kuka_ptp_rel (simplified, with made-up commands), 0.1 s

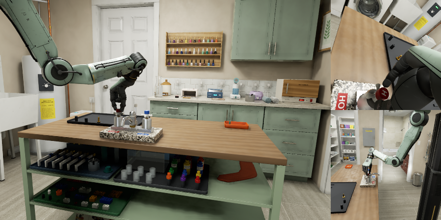R joints 30 18 87 39 -111 -92, 532 -125 965, 1 1 -100, 27 96 1, 17, tips 19 31 149, 20 81 150, 8 53 89, -14 48 80. Torso joints 796. Base. Camera -340 -804 1143, 89 42 -17, 43 -90 2

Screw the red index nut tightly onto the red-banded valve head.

PTP_REL {A1 0.02, A2 -0.05, A3 0.10, A4 0.02, A5 -0.04, A6 0.01}
GRIP(9.4)
SET_thumb({thumb_x 0.0, thumb_y 1.3, thumb_z 0.0})
SET_index({index_x 0.0, index_y -1.4, index_z 0.0})
